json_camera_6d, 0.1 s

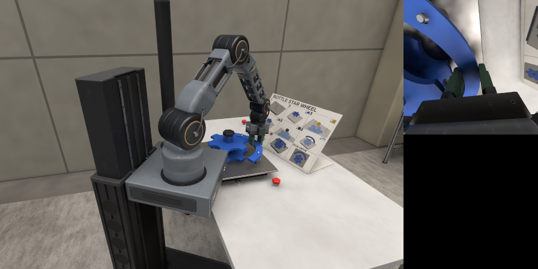R 263 37 1098, 0 91 42, 97 -11 23, 33. Base. Camera 607, 0 -91 -42
{"arm": {"position": [0.263, 0.037, 1.098], "rotation": [-0.250, -0.409, 0.877, 0.968, -0.108, 0.226], "gripper": 0.033}, "base": [0.000, 0.000, 0.000]}

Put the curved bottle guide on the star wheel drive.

{"arm": {"position": [0.263, 0.039, 1.099], "rotation": [-0.242, -0.410, 0.879, 0.970, -0.105, 0.218], "gripper": 0.044}, "base": [0.000, 0.000, 0.000]}
